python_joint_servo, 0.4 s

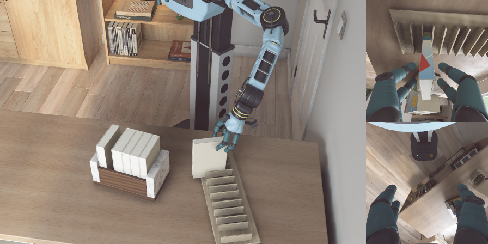R joints 124 10 -80 102 127 -97 7, 282 45 506, 0 0 -100, 0 100 0, 112, tips 19 -66 131, 19 66 131, -19 66 131, -19 -66 131. L joints 34 92 -63 73 -53 50 23, 414 592 169, 36 -21 -91, 51 86 0, 42, tips 18 29 131, 19 -29 131, -19 -29 131, -19 29 131. Torso joints 804. Base. Camera 1308 1411 1299, -50 -57 -65, -76 65 0
right.servo_j([2.173, 0.179, -1.394, 1.773, 2.214, -1.698, 0.120])
right.gripper.move(0.112)
right.move_thumb(0.019, -0.066, 0.131)
right.move_index(0.019, 0.066, 0.131)
right.move_middle(-0.019, 0.066, 0.131)
right.move_ring(-0.019, -0.066, 0.131)
left.servo_j([0.592, 1.605, -1.108, 1.268, -0.921, 0.865, 0.401])
left.gripper.move(0.042)
left.move_thumb(0.018, 0.029, 0.131)
left.move_index(0.019, -0.029, 0.131)
left.move_middle(-0.019, -0.029, 0.131)
left.move_ring(-0.019, 0.029, 0.131)
torso.move(0.804)
base.move(0.000, 0.000, 0.000)

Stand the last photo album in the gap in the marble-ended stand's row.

left.servo_j([0.592, 1.606, -1.108, 1.271, -0.923, 0.862, 0.404])
left.gripper.move(0.016)
left.move_thumb(0.018, 0.015, 0.131)
left.move_index(0.019, -0.017, 0.131)
left.move_middle(-0.019, -0.015, 0.131)
left.move_ring(-0.019, 0.015, 0.131)
